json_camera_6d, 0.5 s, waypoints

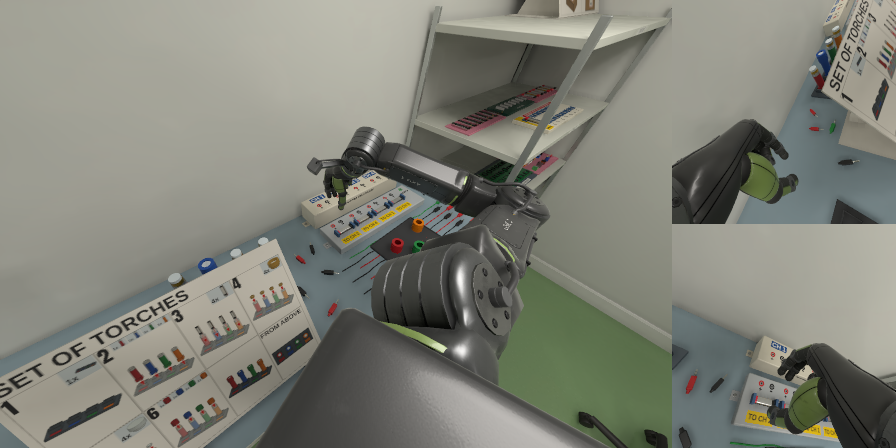R 1 -69 683, 0 73 69, -40 -63 66, 44, tips 15 17 124, 24 76 125, 6 76 126, -10 40 66, -22 39 60. L -559 263 290, 0 72 70, -1 70 -72, 13, tips 15 -27 124, 15 -66 125, 7 -44 74, -10 -40 66, -21 -39 60. Base. Head -59 44. Camera 623, 0 -72 -70
{"right": {"position": [0.001, -0.069, 0.683], "rotation": [-0.914, 0.276, -0.296, -0.405, -0.630, 0.662], "gripper": 0.044, "thumb": [0.015, 0.017, 0.124], "index": [0.024, 0.076, 0.125], "middle": [0.006, 0.076, 0.126], "ring": [-0.010, 0.040, 0.066], "little": [-0.022, 0.039, 0.060]}, "left": {"position": [-0.559, 0.263, 0.290], "rotation": [1.000, 0.011, -0.010, -0.015, 0.697, -0.717], "gripper": 0.013, "thumb": [0.015, -0.027, 0.124], "index": [0.015, -0.066, 0.125], "middle": [0.007, -0.044, 0.074], "ring": [-0.010, -0.040, 0.066], "little": [-0.021, -0.039, 0.060]}, "base": [0.000, 0.000, 0.000], "head": [-1.031, 0.769]}

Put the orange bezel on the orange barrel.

{"right": {"position": [0.173, -0.046, 0.765], "rotation": [-0.996, -0.067, 0.066, 0.094, -0.687, 0.721], "gripper": 0.044, "thumb": [0.014, 0.016, 0.124], "index": [0.024, 0.076, 0.125], "middle": [0.006, 0.076, 0.126], "ring": [-0.010, 0.041, 0.066], "little": [-0.021, 0.039, 0.059]}, "left": {"position": [-0.559, 0.263, 0.290], "rotation": [1.000, 0.010, -0.011, -0.015, 0.697, -0.717], "gripper": 0.012, "thumb": [0.016, -0.027, 0.124], "index": [0.015, -0.066, 0.125], "middle": [0.007, -0.044, 0.074], "ring": [-0.010, -0.040, 0.066], "little": [-0.021, -0.039, 0.060]}, "base": [0.000, 0.000, 0.000], "head": [-1.029, 0.769]}
